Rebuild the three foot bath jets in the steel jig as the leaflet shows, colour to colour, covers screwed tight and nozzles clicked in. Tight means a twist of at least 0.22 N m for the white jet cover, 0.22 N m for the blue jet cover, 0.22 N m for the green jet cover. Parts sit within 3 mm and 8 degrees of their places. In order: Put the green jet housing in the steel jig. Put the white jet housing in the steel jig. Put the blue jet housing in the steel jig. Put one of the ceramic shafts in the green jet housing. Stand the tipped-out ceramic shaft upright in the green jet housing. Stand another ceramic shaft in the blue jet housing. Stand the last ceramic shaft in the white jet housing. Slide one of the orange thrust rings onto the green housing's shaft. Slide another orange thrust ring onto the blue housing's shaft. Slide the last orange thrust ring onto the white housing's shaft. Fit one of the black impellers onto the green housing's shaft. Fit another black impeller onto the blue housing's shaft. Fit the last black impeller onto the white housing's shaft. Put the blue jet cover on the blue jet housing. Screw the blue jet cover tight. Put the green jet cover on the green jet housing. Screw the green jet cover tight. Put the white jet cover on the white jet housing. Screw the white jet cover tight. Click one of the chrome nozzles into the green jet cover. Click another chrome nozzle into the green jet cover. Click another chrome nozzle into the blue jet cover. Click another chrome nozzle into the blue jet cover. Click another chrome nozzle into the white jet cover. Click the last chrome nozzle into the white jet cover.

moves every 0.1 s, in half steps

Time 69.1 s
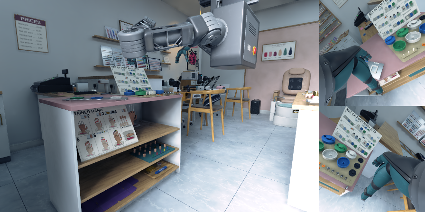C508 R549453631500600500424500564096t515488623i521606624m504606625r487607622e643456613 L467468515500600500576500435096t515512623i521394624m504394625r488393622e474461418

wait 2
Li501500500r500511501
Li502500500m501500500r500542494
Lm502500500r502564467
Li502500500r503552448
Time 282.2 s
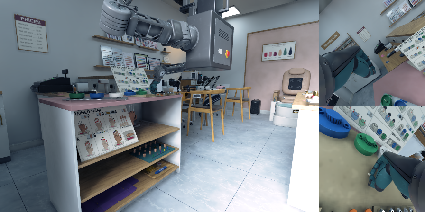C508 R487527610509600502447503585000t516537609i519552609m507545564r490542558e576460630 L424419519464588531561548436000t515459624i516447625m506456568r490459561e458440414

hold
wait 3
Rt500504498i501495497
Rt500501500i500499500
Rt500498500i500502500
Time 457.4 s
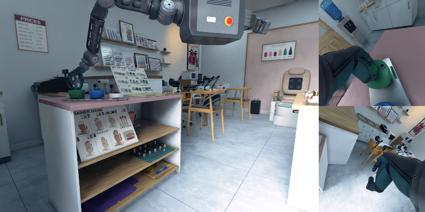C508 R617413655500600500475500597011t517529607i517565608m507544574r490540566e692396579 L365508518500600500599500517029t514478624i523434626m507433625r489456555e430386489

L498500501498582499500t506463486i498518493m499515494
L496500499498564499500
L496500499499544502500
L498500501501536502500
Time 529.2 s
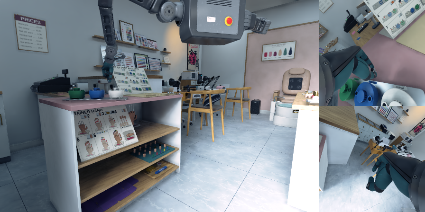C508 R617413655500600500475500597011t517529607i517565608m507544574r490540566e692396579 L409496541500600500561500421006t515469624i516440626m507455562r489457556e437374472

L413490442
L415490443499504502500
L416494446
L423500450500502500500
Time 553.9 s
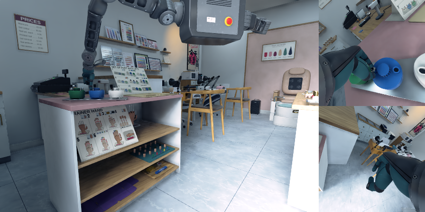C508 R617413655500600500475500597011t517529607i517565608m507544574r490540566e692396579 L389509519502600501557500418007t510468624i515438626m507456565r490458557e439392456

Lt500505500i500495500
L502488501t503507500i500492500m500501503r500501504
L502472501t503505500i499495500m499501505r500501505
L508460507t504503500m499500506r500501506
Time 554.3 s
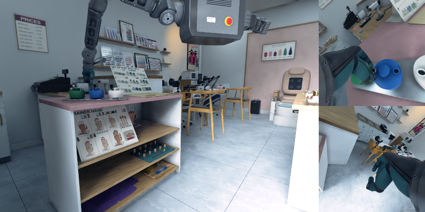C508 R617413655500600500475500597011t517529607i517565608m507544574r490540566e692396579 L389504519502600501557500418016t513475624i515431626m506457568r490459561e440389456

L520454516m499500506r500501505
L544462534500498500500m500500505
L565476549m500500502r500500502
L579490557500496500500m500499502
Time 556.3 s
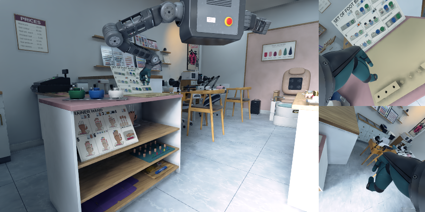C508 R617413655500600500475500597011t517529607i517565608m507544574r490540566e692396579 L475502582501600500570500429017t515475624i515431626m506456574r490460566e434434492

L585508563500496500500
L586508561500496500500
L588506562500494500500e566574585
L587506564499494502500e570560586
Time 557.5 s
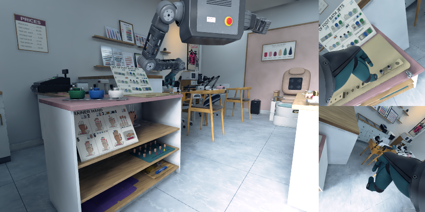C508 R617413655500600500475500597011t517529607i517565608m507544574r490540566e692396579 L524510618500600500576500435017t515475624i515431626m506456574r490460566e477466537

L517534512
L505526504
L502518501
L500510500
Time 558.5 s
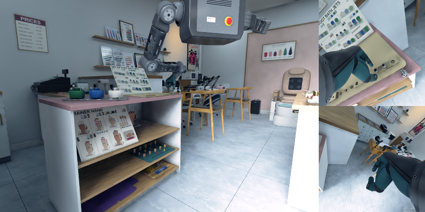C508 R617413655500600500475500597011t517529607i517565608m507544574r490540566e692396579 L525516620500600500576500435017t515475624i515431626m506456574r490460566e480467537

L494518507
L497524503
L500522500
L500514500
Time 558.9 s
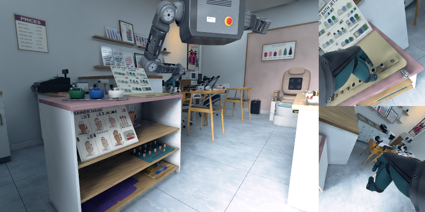C508 R617413655500600500475500597011t517529607i517565608m507544574r490540566e692396579 L524520621500600500576500435017t515475624i515431626m506456574r490460566e481468537

L500506500
L500502500
Le496496505
hold
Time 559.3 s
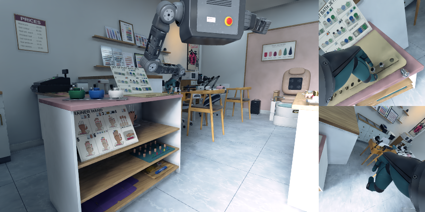C508 R617413655500600500475500597011t517529607i517565608m507544574r490540566e692396579 L524521620500600500576500435017t515475624i515431626m506456574r490460566e481468537

hold
hold
Lt500496500i500506500
hold
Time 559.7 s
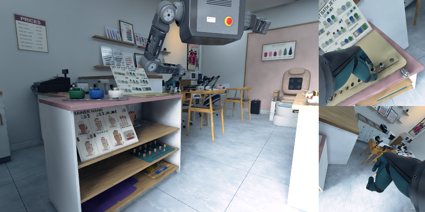C508 R617413655500600500475500597011t517529607i517565608m507544574r490540566e692396579 L524521620500600500576500435016t515475624i515431626m506456574r490460566e481468537

Li500506500
Lt500497501i501506500
Lt500497501i501506500
Lt500496500i501506500
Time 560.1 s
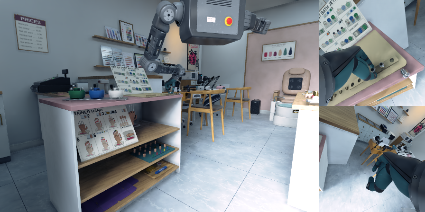C508 R617413655500600500475500597011t517529607i517565608m507544574r490540566e692396579 L524521621500600500576500435008t515471625i516439626m506456574r490460566e481467537

Lt500498499i500503499
Lt501494498i501506498m500500499r500500499
Lt501491498i501509497m500500497r500500497
Lt501490497i502510497
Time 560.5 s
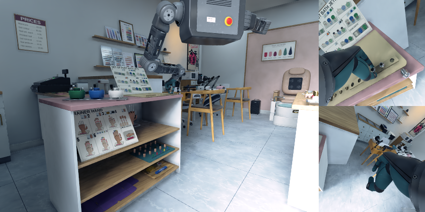C508 R617413655500600500475500597011t517529607i517565608m507544574r490540566e692396579 L524521621500600500576500435006t515469624i516440626m506456573r490460564e481467537

Lt500493498i501507498m500500497r500500497
Lt500495499i501506499m500500497r500500497
Li500506498m500500497
L500498500m500500497r500499498
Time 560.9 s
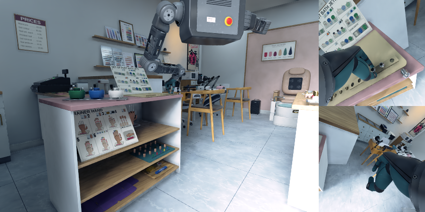C508 R617413655500600500475500597011t517529607i517565608m507544574r490540566e692396579 L524521621500600500576500435007t515470624i516441626m506456569r490460561e481467537

L500488500m500500497
L498474499
L493458496
L483448488
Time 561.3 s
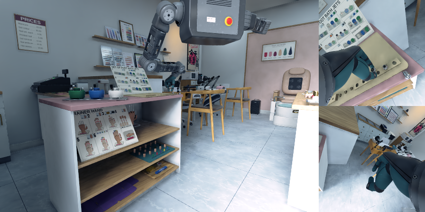C508 R617413655500600500475500597011t517529607i517565608m507544574r490540566e692396579 L523514620500600500576500435007t515470625i516441625m506456567r490459560e479467537

L461452471498502499500
L440462455498504499500t501493498e432486461
L426472442500504500500t501491498i501506498r500499499e422480445
L418480438500504500500i501507498m500500498r500499498e420476434
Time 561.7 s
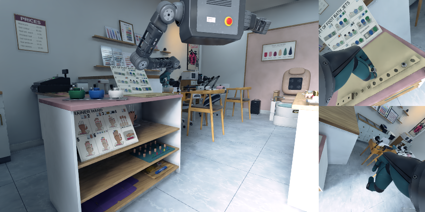C508 R617413655500600500475500597011t517529607i517565608m507544574r490540566e692396579 L509506609500600500574500433006t515469624i516441625m506456567r490458559e466464529

L419486436500504500500t501490497i501509497m500500497e422470426
L417488435500504500500t501489497i502511497r500499498e425464423
L417488437500504500500t501491497i501509497m500500498r500499498e427452422
L417490437498506499500t501495499i501506499
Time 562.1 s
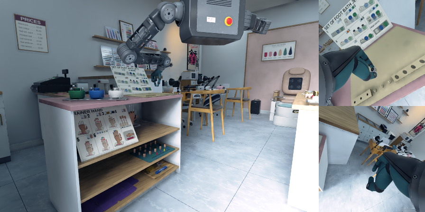C508 R617413655500600500475500597011t517529607i517565608m507544574r490540566e692396579 L491504595500600501572500430006t515469624i516441626m506455564r490457557e449456512

L417490437499506502500m500500501r500501500
L417490435499506502500m500500502r500501502
L417488435500506500500
L417488435500506500500m500500502
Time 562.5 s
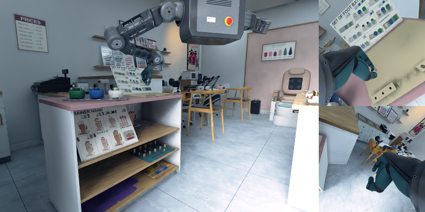C508 R617413655500600500475500597011t517529607i517565608m507544574r490540566e692396579 L473501581500600500568500427007t515469624i516440626m506455565r490458558e436438494

L418488433500506500500
L420490434500506500500
L420490434500506500500
L420488432498506499500
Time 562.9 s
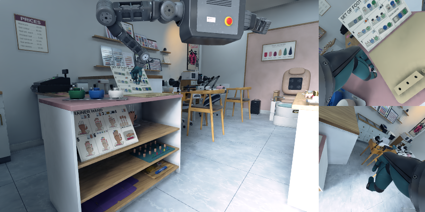C508 R617413655500600500475500597011t517529607i517565608m507544574r490540566e692396579 L456499566500600500565500424007t515470624i516440626m506456566r490458558e429408482

L420488432498506499500e509364471
L421488430500506500500e520382475
L421490430500506500500
L421490428500506500500
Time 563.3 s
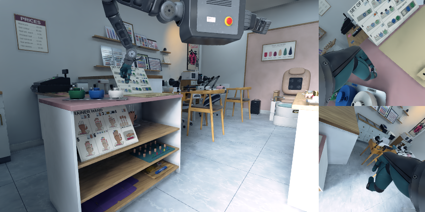C508 R617413655500600500475500597011t517529607i517565608m507544574r490540566e692396579 L438497551500600500561500421007t515470624i516440626m506456566r490458558e433382477

L421490428500506500500t500493498i501507497
L423490429500504500500t500492498i501508497m500500499
L425492429500504500500t500491498i501509497m500500498r500500499
L427494430500504500500t501489497i502510497r500499498
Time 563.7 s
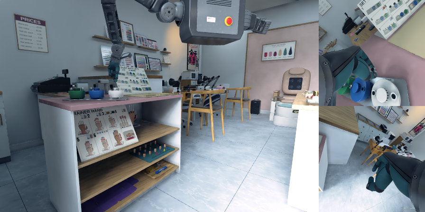C508 R617413655500600500475500597011t517529607i517565608m507544574r490540566e692396579 L422495536500600500558500419006t515469624i516441626m506455565r490458558e439371469

L432498434500504500500t501488497i502511497m500500498
L439504440i502511496
L448512451498502499500m500499498
L458520460
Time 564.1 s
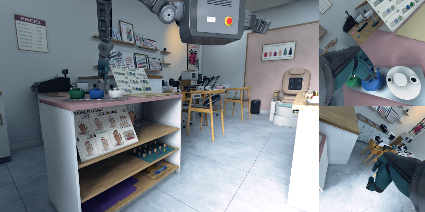C508 R617413655500600500475500597011t517529607i517565608m507544574r490540566e692396579 L409497524501600500557499418006t515469624i516441625m507455563r490457556e443373460

L472526475
L487532488499500502500t501490497i501509497r500500499
L495528496t501491498i501508498
L498518499t501495499i500505499m500501501r499500500
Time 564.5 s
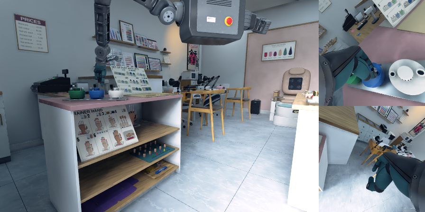C508 R617413655500600500475500597011t517529607i517565608m507544574r490540566e692396579 L406502521500600500557500418006t515469624i516441625m507454563r490457556e442379457

L500508500m500501502r500501502
Li501506498m500501503
Lr500501502
hold
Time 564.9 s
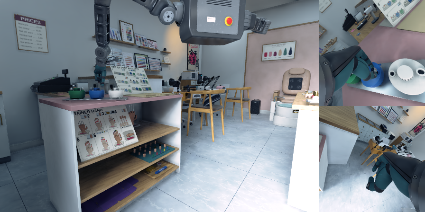C508 R617413655500600500475500597011t517529607i517565608m507544574r490540566e692396579 L406503521500600500557500418006t515469625i516440626m507456565r490458558e442380457

hold
L499508498502500501500
L499514498503500503500
L500516500
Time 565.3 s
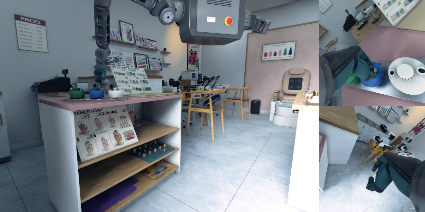C508 R617413655500600500475500597011t517529607i517565608m507544574r490540566e692396579 L406505521499600501557502418006t515469625i516440626m507456565r490458558e442382455

L498512499
L498506499
hold
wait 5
L498500501
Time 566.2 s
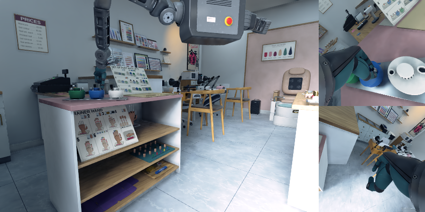C508 R617413655500600500475500597011t517529607i517565608m507544574r490540566e692396579 L406506521499600501557502418006t515469625i516440626m507456565r490458558e441384455

hold
L498502501
L498504499
hold
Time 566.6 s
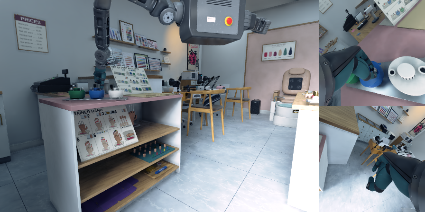C508 R617413655500600500475500597011t517529607i517565608m507544574r490540566e692396579 L405507521499600501557502418006t515469625i516440626m507456565r490458558e441385455

L500502500
L499504502
L499506502
L500506500
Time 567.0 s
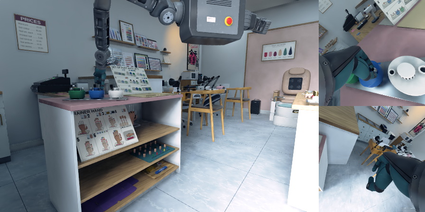C508 R617413655500600500475500597011t517529607i517565608m507544574r490540566e692396579 L405508521499600501557502418006t515469625i516441626m507456565r490458558e441385456

L500504500
L500502500
hold
hold
L500506500t500490497i501509497m500500501r500500501
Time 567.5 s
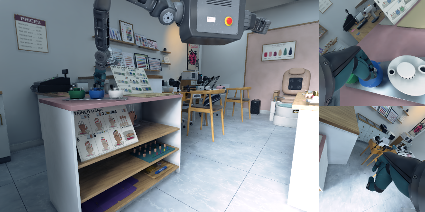C508 R617413655500600500475500597011t517529607i517565608m507544574r490540566e692396579 L405508521499600501557502418006t515469625i516441625m507456566r490458558e441386456

L498510499t501484495i502515495
L498510499t502477492i503521492m500500499r500500499
L501512498t503475490i504523490r500499498
L501514498t503472488i505525488m500499497
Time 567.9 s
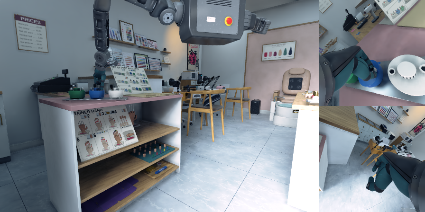C508 R617413655500600500475500597011t517529607i517565608m507544574r490540566e692396579 L405509521499600501557502418004t515468624i516443625m507456565r490458557e441387455

L501516498t503469487i505527487r500499498
Lt503470488i505528486
hold
Li505527486
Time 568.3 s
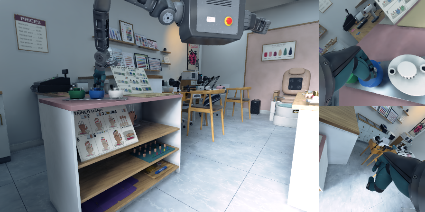C508 R617414655500600500475500597011t517529607i517565608m507544574r490540566e692396579 L405509521499600501557502418005t516468624i516443625m507455563r490457556e441387455

L502516499
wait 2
L502512499t502476492i504521491
L502508499t501481494i503516494m500500499
L504504501t501485495i502513495
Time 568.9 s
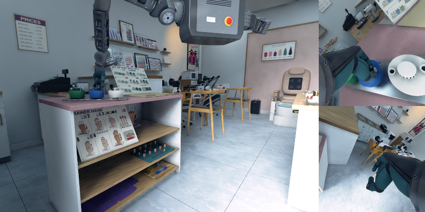C508 R617414655500600500475500597011t517529607i517565608m507544574r490540566e692396579 L405509521499600501557502418005t516469624i516443625m507455563r490457556e441387456

L504500501t501487496i502511496
L502496501t501489497i501509497
L500492500t501491498i501508497
L498492499t501494499i501505499m500500501
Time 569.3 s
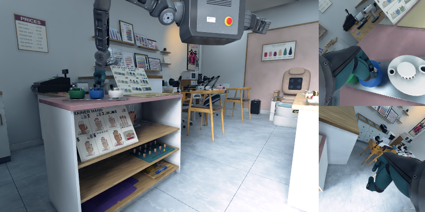C508 R617413655500600500475500597011t517529607i517565608m507544574r490540566e692396579 L405508521499600501557502418006t515469624i516442625m507455562r490457556e441386456

Lt501496499i501503499m500501503r500501502
Lm500501504r500501503
Li500505498m500501504r500501503
Lt500496499r500501502
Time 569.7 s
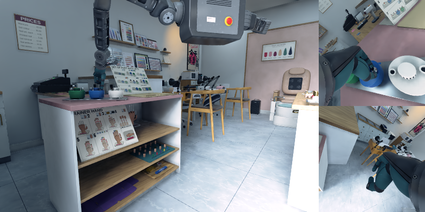C508 R617413655500600500475500597011t517529607i517565608m507544574r490540566e692396579 L405507521499600501557502418006t515470624i516441625m507456565r490458558e441385455

hold
hold
hold
L500502500
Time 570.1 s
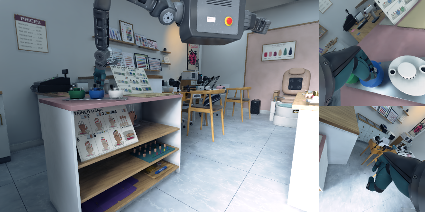C508 R617413655500600500475500597011t517529607i517565608m507544574r490540566e692396579 L405507521499600501557502418006t515470624i516441625m507456567r490459559e441385455

L500504500
L500506500
L500506500
L500506500
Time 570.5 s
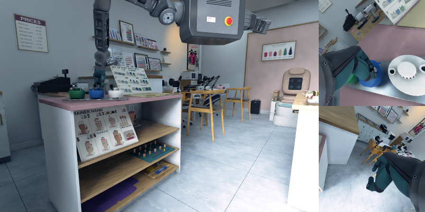C508 R617413655500600500475500597011t517529607i517565608m507544574r490540566e692396579 L405509521499600501557502418006t515470624i516442625m507456567r490459559e441386455

hold
L500502500
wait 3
Lt500497500i500502500
Lt500499500i500500501
Lt500502500i500498500
Lt500504500i500496500
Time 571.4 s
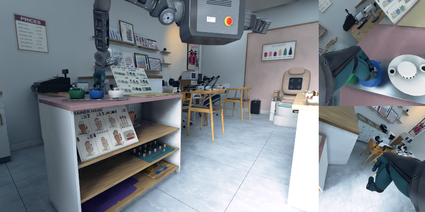C508 R617413655500600500475500597011t517529607i517565608m507544574r490540566e692396579 L405509521499600501557502418007t515470624i516441626m507456567r490459559e441387455

Lt500506500i500495499
hold
Lt500504500
hold
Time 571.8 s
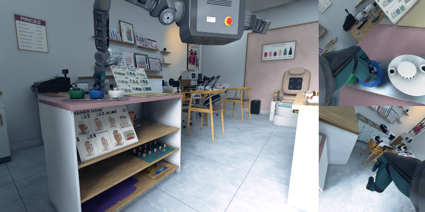C508 R617413655500600500475500597011t517529607i517565608m507544574r490540566e692396579 L405509521499600501557502418015t515476624i516436625m507456567r490459559e441387456

L502498501t500502500
L504496501499500498500
L505496504t500498500i499498500m500500502r500500502
L503498503i499497500m500501503r500501504
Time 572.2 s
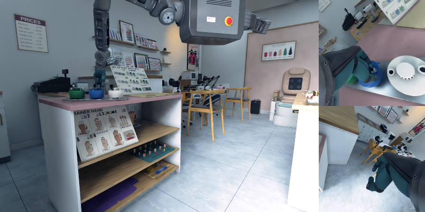C508 R617413655500600500475500597011t517529607i517565608m507544574r490540566e692396579 L406508521500600500557501418016t515476624i515435625m507456568r490459560e440386456

Lm500502504r500501505
Lm499501504r500501504
hold
Lr500500502
Lm500499502
hold
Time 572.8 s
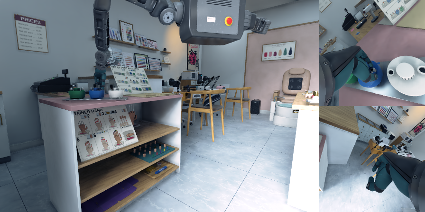C508 R617413655500600500475500597011t517529607i517565608m507544574r490540566e692396579 L406508521500600500557500418015t515475624i515432625m506457573r490460566e440385456

hold
Lt500495500i500503500
hold
Li500503500
Lt500496500i500503500
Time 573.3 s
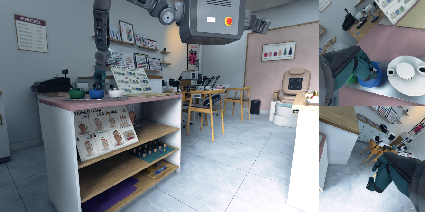C508 R617413655500600500475500597011t517529607i517565608m507544574r490540566e692396579 L406508521500600500557500418010t515471624i515435625m506457574r490460566e440385456

Lt500501500i500503500
Li500504500
hold
Li500504500
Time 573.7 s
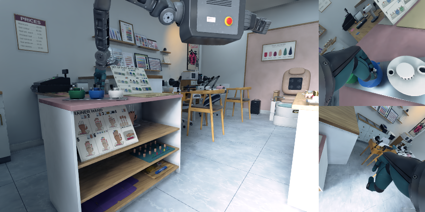C508 R617413655500600500475500597011t517529607i517565608m507544574r490540566e692396579 L406508521500600500557500418009t515472624i515438625m506457574r490460566e440385456

Li500504500
hold
Lt500498500i500501500
Lt501493499i501504499m500500499r500500499
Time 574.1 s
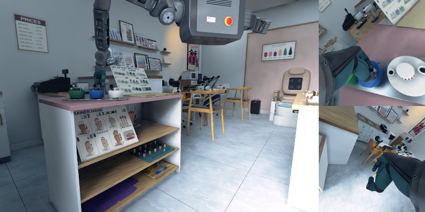C508 R617413655500600500475500597011t517529607i517565608m507544574r490540566e692396579 L406508521500600500557501418009t515472625i516441626m506457574r490460566e440385456

Lt501489497i501508497m500500497r500500497
Lt501488497i502510496
Li502510496m500500497r500500497
Lt501488497i502511496m500500497r500500497
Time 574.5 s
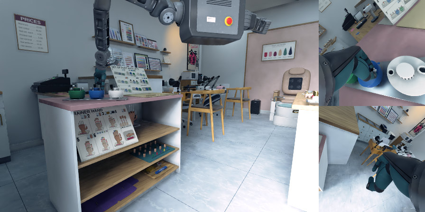C508 R617413655500600500475500597011t517529607i517565608m507544574r490540566e692396579 L406508521500600500557500418006t515470624i516441625m506456571r490460563e440385456

Li501511497m500500497
Lm500500497r500500497
hold
Lt503481494i504518493m500500497r500499497
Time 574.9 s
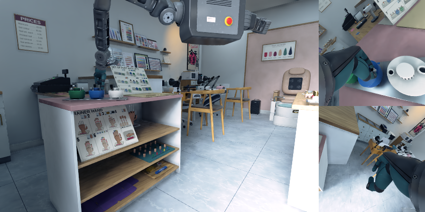C508 R617413655500600500475500597011t517529607i517565608m507544574r490540566e692396579 L406508521500600500557500418006t515470624i516441625m506456568r490460560e440385456

L498504499t504471488i505527486m500500497
L498508499t504470487i505529485m500500497r500499498
L501508498t505469487m500499498r500499498
L499510498t507469487m500499498
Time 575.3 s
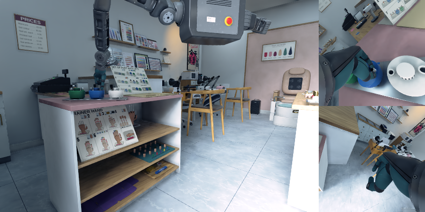C508 R617413655500600500475500597011t517529607i517565608m507544574r490540566e692396579 L406509521500600501557501418004t513469624i517443625m506456564r490458557e440386456

L499512498r500499499
L499514498498500499500
L497518497
L497520497t505469487r500499500
